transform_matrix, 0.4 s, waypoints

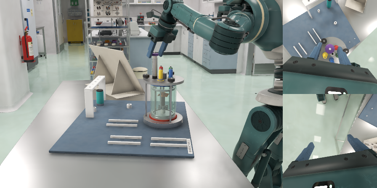R 407 -88 378, 0 0 -100, 0 100 0, 110. L 255 479 306, 45 8 -89, 15 -99 -1, 51. Base. Camera -744 1142 474, 83 -49 -27, -51 -86 0
right matrix: -1.000 0.001 0.000 0.407 0.001 1.000 0.000 -0.088 0.000 0.000 -1.000 0.378; gripper: 0.110
left matrix: 0.878 0.154 0.454 0.255 0.133 -0.988 0.079 0.479 0.461 -0.009 -0.887 0.306; gripper: 0.051
base: 0.000 0.000 0.000

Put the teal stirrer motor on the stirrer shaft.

left matrix: 0.877 0.154 0.454 0.254 0.133 -0.988 0.079 0.479 0.461 -0.009 -0.887 0.333
